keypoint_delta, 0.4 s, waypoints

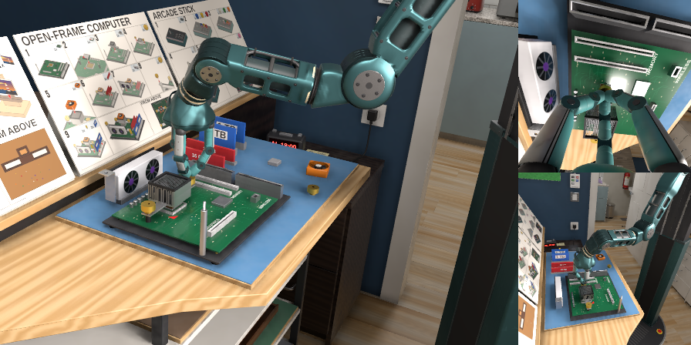R -105 473 1039, 1 100 0, 69 -1 -73, 0, tips 0 -7 153, 6 4 153, -8 4 152. Base. Camera 563, 3 41 91, 100 -7 0

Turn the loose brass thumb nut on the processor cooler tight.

R502514500492500492502500508t500504498i494497497m504498498 B500500500
